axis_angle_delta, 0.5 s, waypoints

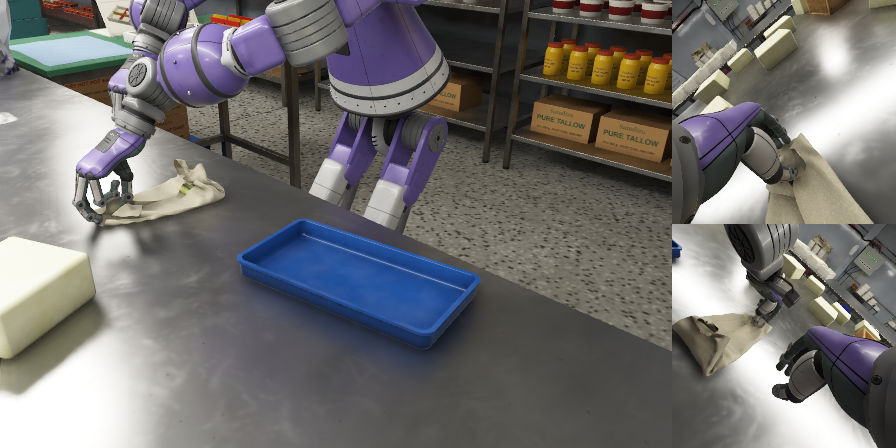R 432 -136 94, 1 0 -100, 96 29 1, 21, tips 15 29 125, 24 65 126, 6 65 125, -10 40 66. L 576 4 17, 0 1 -100, -100 2 0, 35, tips 15 -22 124, 23 -71 125, 6 -72 125, -10 -40 66. Base. Camera 944 931 466, -62 -64 -46, -72 69 0

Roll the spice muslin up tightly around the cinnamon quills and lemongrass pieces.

right position: 0.0 0.0 0.0; gripper: 2.1; thumb: 0.0 -0.1 0.0; index: 0.0 0.0 0.0; middle: 0.0 0.0 0.0; ring: 0.0 0.0 0.0
left position: -0.1 0.0 -0.6; rotation: -0.58 -0.82 -0.03 0.2; gripper: 3.0; thumb: 0.0 -0.3 0.0; index: 0.1 0.3 0.0; middle: 0.0 0.3 0.0; ring: 0.0 0.0 0.0
